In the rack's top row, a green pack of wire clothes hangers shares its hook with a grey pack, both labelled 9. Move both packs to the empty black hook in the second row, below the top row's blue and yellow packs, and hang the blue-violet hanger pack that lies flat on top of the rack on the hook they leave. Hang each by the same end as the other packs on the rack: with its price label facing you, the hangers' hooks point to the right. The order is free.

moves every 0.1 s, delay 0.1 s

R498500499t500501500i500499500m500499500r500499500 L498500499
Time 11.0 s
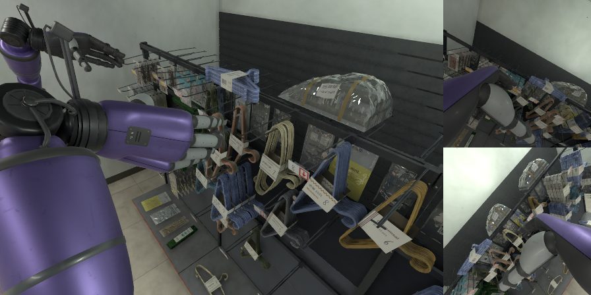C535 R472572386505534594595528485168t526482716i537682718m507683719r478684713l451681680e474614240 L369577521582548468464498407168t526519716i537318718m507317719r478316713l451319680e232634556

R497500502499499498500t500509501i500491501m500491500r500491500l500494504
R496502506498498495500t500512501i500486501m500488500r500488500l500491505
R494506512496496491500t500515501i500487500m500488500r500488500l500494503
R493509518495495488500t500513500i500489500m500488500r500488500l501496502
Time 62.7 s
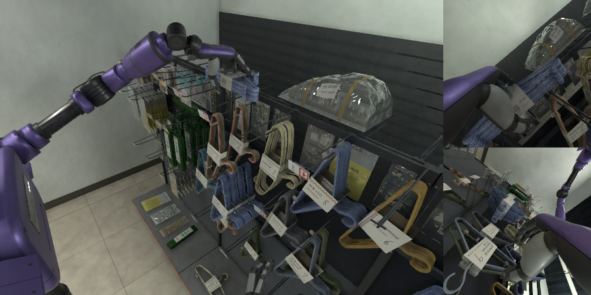C535 R557736360572497569431484571115t526511718i537652720m507652719r479654713l452657691e462668211 L510607537532594515414535462092t531487717i538310715m509429611r478318713l451319680e348609515

L498499499i500501500
Li500506502m500499499
Li500506503m500499498
L497498497500500500500i500506503
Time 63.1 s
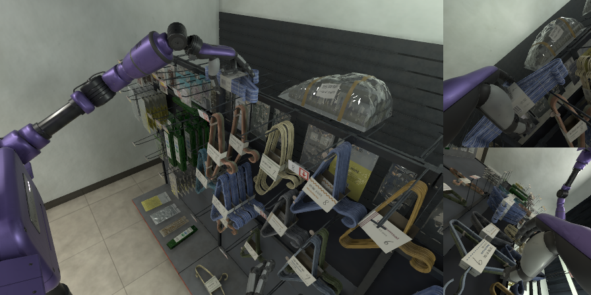C535 R557736361572497569431484571115t526511718i537652720m507652719r479654713l452657691e462668211 L511608537531594514414534462092t531487717i538308714m509430613r478318713l451319680e348609514

Li500503502
Li500499500
Lm500500501
Li500496498
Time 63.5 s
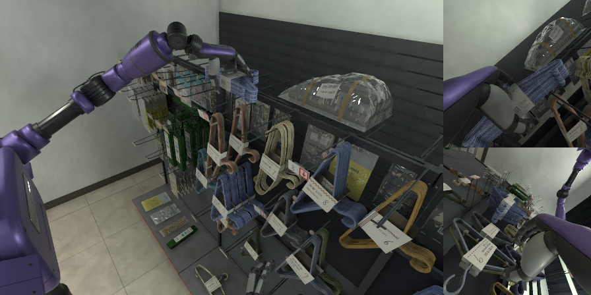C535 R557736360572497569431484571115t526511718i537652720m507652719r479654713l452657691e462668211 L511607537531594514414534462091t531488717i538311716m509429611r478318713l451319680e349608514

Li500499499
Li500501501
Li500505502
hold
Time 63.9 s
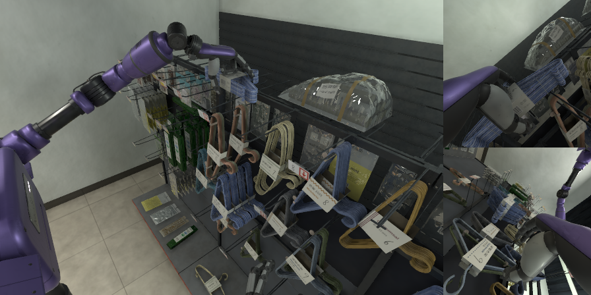C535 R557736360572497569431484571115t526511718i537652720m507652719r479654713l452657691e462668211 L510608537531594514414534462092t531488717i538309715m509429612r478318713l451319680e349609514

Li500501501
Li500500501
Li500499500
hold
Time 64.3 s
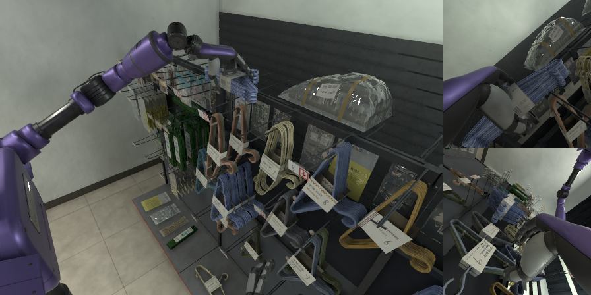C535 R557736360572497569431484571115t526511718i537652720m507652719r479654713l452657691e462668211 L510608537531594514414534462091t531488717i538312716m509429612r478318713l451319680e349608514

Li500499500
Li500498500
Li500497499
Lt502491501r500506500
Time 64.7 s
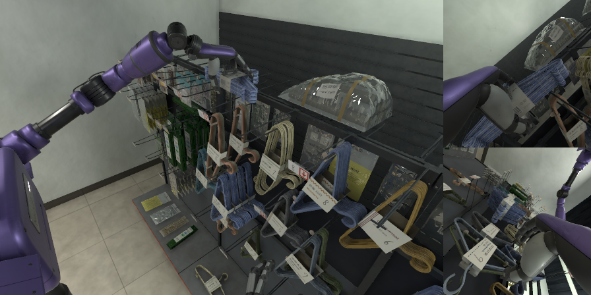C535 R557736360572497569431484571115t526511718i537652720m507652719r479654713l452657691e462668211 L510608537531594514414534462092t531488717i538310715m509429612r478318713l451319680e349608514

Lt503475501i499505502r499514503
Lt501476501i500505502r496515503
Lt502471498i501514505r494515502
Lt500471496i504514505r495515501
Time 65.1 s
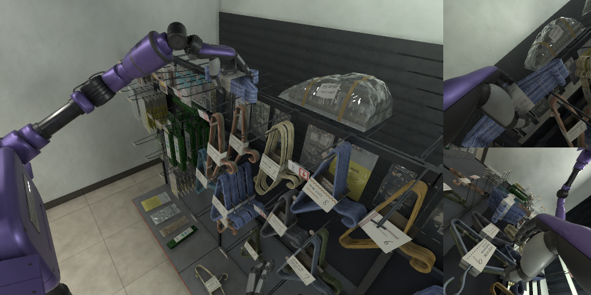C535 R557736360572497569431484571115t526511718i537652720m507652719r479654713l452657691e462668211 L510608537531594514414534462074t534470719i537310716m509429612r476331715l451319680e349609514

Lt498470496r496515501
Lt496470495r498514501
Lt498470495r498515500
Li499513504r498515500
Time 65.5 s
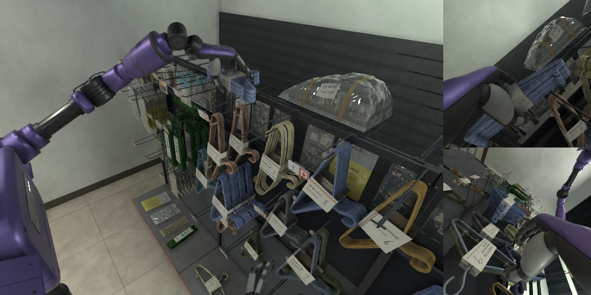C535 R557736361572497569431484571115t526511718i537652720m507652719r479654713l452657691e462668211 L511608537531594514414534462067t530464719i543312717m509429612r471347716l449320681e349609514

Lt504474495r499514499
L497497498i498513504r500513500
hold
Li498514504r500508500
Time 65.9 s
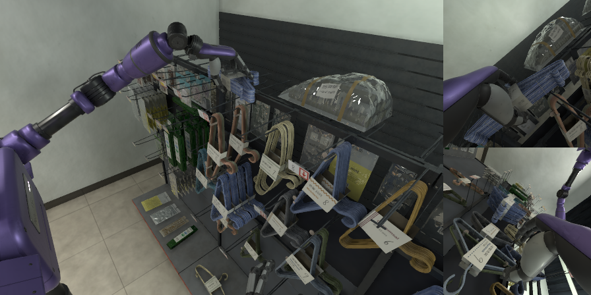C535 R557736360572497569431484571115t526511718i537652720m507652719r479654713l452657691e462668211 L511608537531594514414534462063t529462719i542316718m509429612r471360716l448320681e349609514

Li499512504r500506500
hold
L497499499i499509503r499505500
L496498500t501476495
